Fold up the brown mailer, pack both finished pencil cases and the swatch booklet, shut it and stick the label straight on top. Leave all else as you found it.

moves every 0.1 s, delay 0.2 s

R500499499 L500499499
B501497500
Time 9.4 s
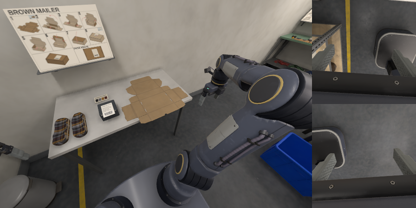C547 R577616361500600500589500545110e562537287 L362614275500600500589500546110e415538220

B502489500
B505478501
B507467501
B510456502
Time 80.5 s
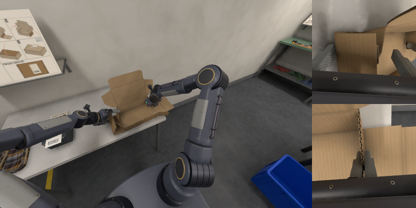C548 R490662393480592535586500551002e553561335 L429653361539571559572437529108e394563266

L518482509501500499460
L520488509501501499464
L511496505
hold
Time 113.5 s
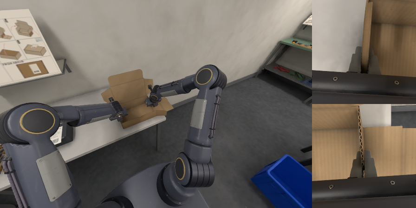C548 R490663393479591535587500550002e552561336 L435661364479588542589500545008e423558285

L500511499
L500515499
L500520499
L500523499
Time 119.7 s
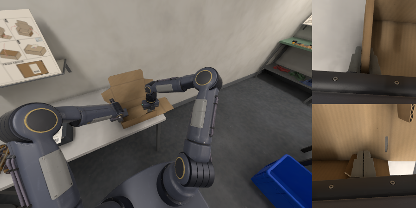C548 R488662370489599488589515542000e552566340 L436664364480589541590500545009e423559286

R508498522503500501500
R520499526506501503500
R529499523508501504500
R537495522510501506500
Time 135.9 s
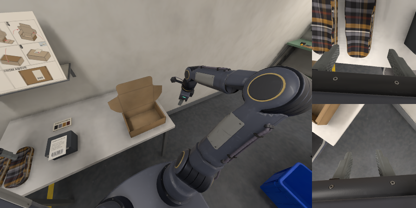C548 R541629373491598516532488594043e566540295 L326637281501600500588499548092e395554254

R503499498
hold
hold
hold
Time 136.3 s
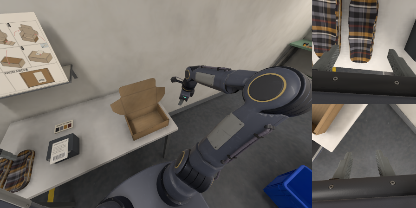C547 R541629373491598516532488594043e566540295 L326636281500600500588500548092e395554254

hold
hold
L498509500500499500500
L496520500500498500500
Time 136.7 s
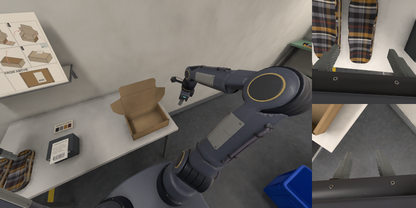C548 R540629373491598516532488594043e566540295 L326637282500600500588500548092e395554254

L496531500
L497535500
L499536499
L500533499
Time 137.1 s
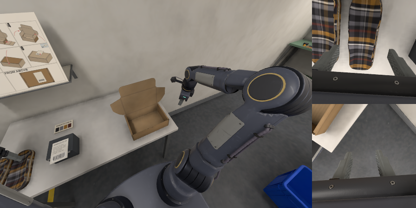C548 R540629373491598516532488594043e566540295 L324648282501600500587499550092e391559256

L500528499
L501525499
L501520500
L501514499
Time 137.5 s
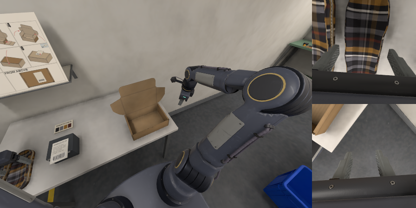C548 R541629373491598516532488594043e566540295 L324661282501600500587499550092e388564258

L500507499
hold
hold
L501499499500499501494
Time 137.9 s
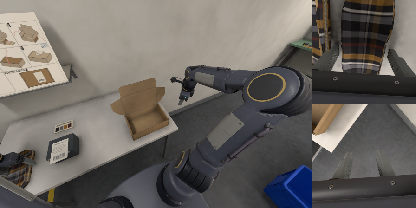C548 R541629373491598516532488594043e566540295 L324665282501600500587499550092e387565259

hold
L501499499500500500500
hold
L500499500
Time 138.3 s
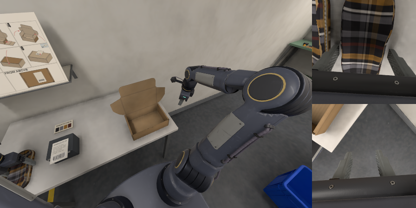C548 R540629373491598516532488594043e566540295 L324665282500600500587500550091e387565259

L500499500500500500494
hold
L501499499500500500494
hold
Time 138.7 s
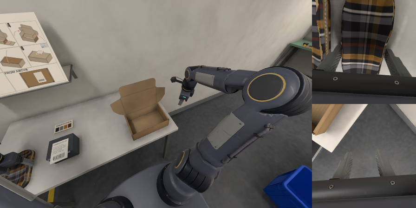C548 R540629373491598516532488594043e566540295 L324665282500600500587500550080e387565259

L500499499500500500494
hold
L501500499500500500494
L501499500
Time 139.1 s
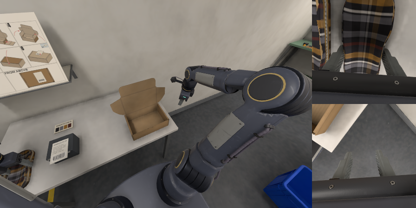C548 R540629373491598516532488594043e566540295 L324665282500600500587500550068e387565259

L501499500500500501494
hold
L500499499500500500494
L500499499
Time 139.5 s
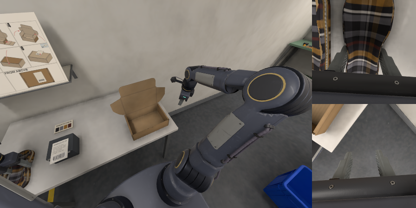C548 R540629373491598516532488594043e566540295 L324665282500600500587500550056e387565259

L500500499501500500494
hold
L501499499500500500494
hold
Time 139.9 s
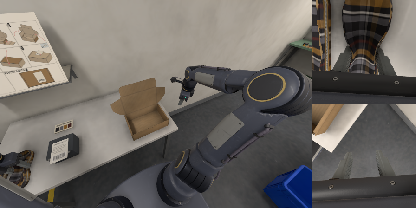C548 R540629373491598516532488594043e566540295 L324665282500600500587500550045e387565259

L500499500500500500494
hold
L501499499500500500494
L501499499
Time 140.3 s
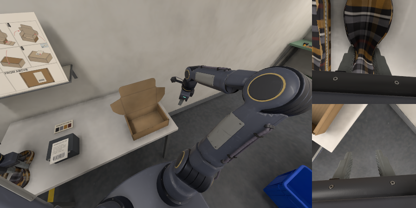C548 R540629373491598516532488594043e566540295 L324665282500600500587500550033e387565259

L501499499500500500495
L500500500
hold
hold
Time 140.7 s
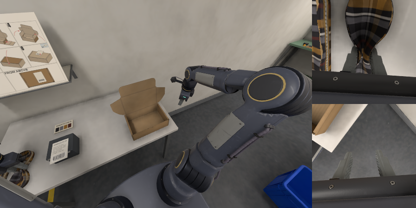C548 R540629373491598516532488594043e566540295 L324665282500600500587500550022e387565259

hold
L501487499500501500500
L502475499500503500500
L505468499500506500500
L510470499500509500500
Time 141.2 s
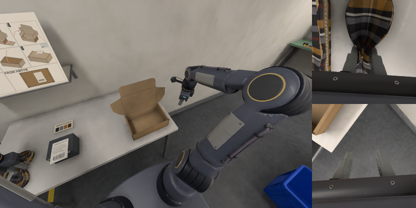C548 R541629373491598516532488594043e567540295 L324662282500600500587500549022e388563258

L520470503501513501500
L532471506501517501500
L543474510501519501500
L548478513500519500500
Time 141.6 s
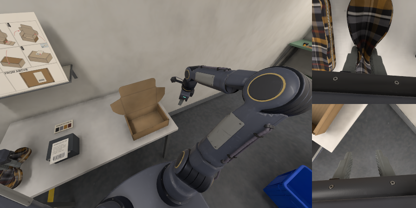C548 R541629373491598516532488594043e567540295 L330650282499600501594500535022e396553253

L551481515500518500500
L552484515501518501500
L551487515501517501500
L552488516501517500500
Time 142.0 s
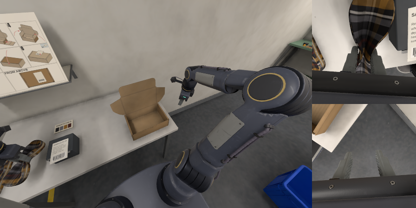C548 R540629373491598516532488594043e566540295 L350641288498600502600501509022e407543245

L552490517501516500500
L553491517501516501500
L553492518501516501500
L553493519501515500500
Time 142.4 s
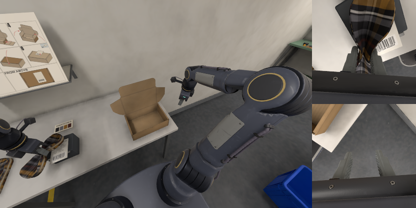C548 R540629373491598516532488594043e566540295 L371637296497600504599503485022e414539238

L552495520500515500500e512496500
L551496520500515501500e511496504
L552497521501514501500e510497507
L551498522501514501500
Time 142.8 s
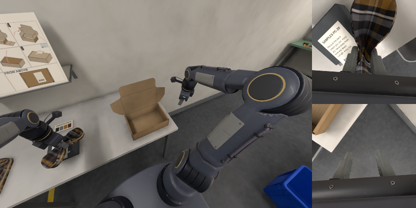C548 R540629373491598516532488594043e566540295 L393634304497600505593505463022e419537237

L550499523501514501500
L550499524501513501500
L550500524501513501500
L551500524501513501500
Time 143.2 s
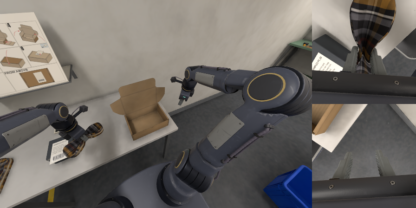C548 R540629373491598516532488594043e566540295 L411634313496600507585507447022e421536241

L550500524501512501500
L549500524501511501500
L550501525501512501500
L550501525501512501500
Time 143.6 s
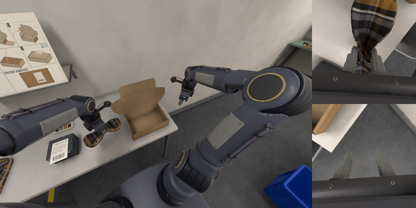C548 R540629373491598516532488594043e566540295 L434634324495600508573509432022e428537253

L549502525501511501500
L549502525501510501500
L549503526501510501500
L549504526501509501500
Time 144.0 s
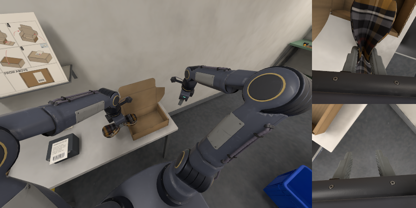C548 R540629373491598516532488594043e566540295 L455635335495599510560511421022e437541265

L547505526501509501500e532516527
L546505526501508501500e532517525
L538504521501506501500
L526503515501504501500
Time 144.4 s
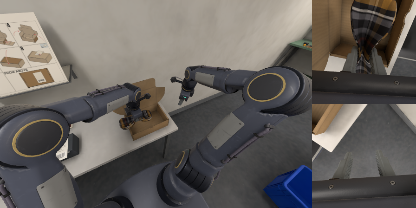C548 R540629373491598516532488594043e566540295 L475637347494599511549513414022e450547277

L513502507501503500500
L505500502
L500499499
hold
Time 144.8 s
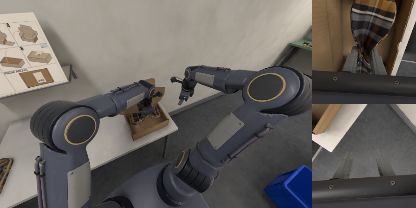C548 R540629373491598516532488594043e566540295 L484638352493599512544513411022e454551281

hold
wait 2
L498499498
hold
hold
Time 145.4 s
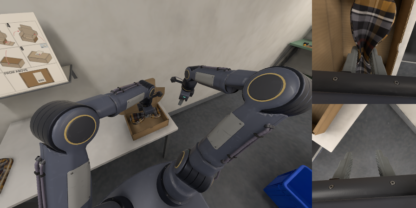C548 R540629373491598516532488594043e566540295 L485638352494599512544514411022e454551281

hold
L497510504505500502500
L495523509509499504500
L494532512510500505500
